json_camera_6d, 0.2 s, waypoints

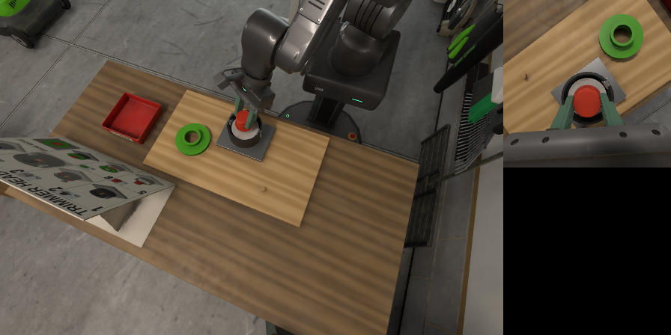R -20 -133 636, -21 50 84, -59 -75 30, 39. Camera 676, -3 -35 -94
{"arm": {"position": [-0.020, -0.133, 0.636], "rotation": [-0.778, 0.430, -0.457, -0.590, -0.749, 0.301], "gripper": 0.039}}

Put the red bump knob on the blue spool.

{"arm": {"position": [-0.020, -0.132, 0.638], "rotation": [-0.778, 0.430, -0.458, -0.591, -0.749, 0.301], "gripper": 0.031}}
